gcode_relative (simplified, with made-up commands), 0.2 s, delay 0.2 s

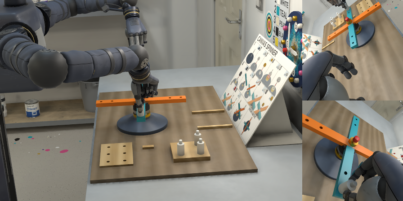R 440 -194 986, -1 2 -100, 25 97 1, 7, tips 15 31 124, 15 62 125, 7 44 63, -10 42 56, -22 41 51. L 431 271 1040, 0 1 -100, -19 98 1, 44, tips 15 -17 125, 23 -76 125, 6 -76 125, -10 -40 66, -22 -39 60. Base. Camera 409 -1687 1569, 4 93 -35, 100 -6 -4

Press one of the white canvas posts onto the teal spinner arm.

T1 G91 G1 X3.6 Y-2.1 Z-5.3 A2.4 B0.1 C1.4 S0.0
T1 M100 (thumb) 2.0 11.1 -10.0
T1 M100 (index) 3.0 -10.5 -11.1
T1 M100 (middle) 0.0 1.0 -0.9
T2 G91 G1 X0.0 Y0.0 Z0.0 A0.0 B0.0 C0.0 S45.0
